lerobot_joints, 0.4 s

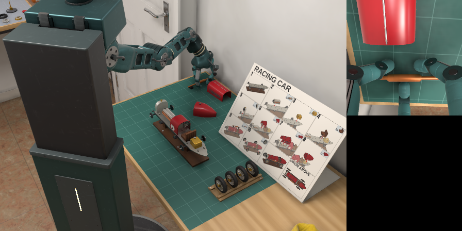R joints 15 55 34 -35 -69 -117, 645 -211 16, 0 0 -100, -33 95 0, 36, tips 0 -26 153, 23 13 153, -22 13 152. Torso joints 598. Base. Camera -812 -462 997, 76 20 -62, 25 -97 -2
{"j1.pos": 14.8, "j2.pos": 55.0, "j3.pos": 34.4, "j4.pos": -35.0, "j5.pos": -68.6, "j6.pos": -117.0, "grip.pos": 24, "thumb_x.pos": 0.0, "thumb_y.pos": -26.5, "thumb_z.pos": 152.7, "index_x.pos": 22.5, "index_y.pos": 13.0, "index_z.pos": 152.5, "middle_x.pos": -22.5, "middle_y.pos": 13.0, "middle_z.pos": 152.3, "t1.pos": 597.6, "forward.pos": 0.0, "left.pos": 0.0, "turn_left.pos": 0.0}

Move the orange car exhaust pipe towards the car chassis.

{"j1.pos": 14.8, "j2.pos": 54.8, "j3.pos": 34.8, "j4.pos": -35.0, "j5.pos": -68.8, "j6.pos": -117.0, "grip.pos": 16, "thumb_x.pos": 0.0, "thumb_y.pos": -18.0, "thumb_z.pos": 152.7, "index_x.pos": 16.1, "index_y.pos": 9.2, "index_z.pos": 152.6, "middle_x.pos": -17.2, "middle_y.pos": 10.3, "middle_z.pos": 152.3, "t1.pos": 597.7, "forward.pos": 0.1, "left.pos": 0.0, "turn_left.pos": 0.0}
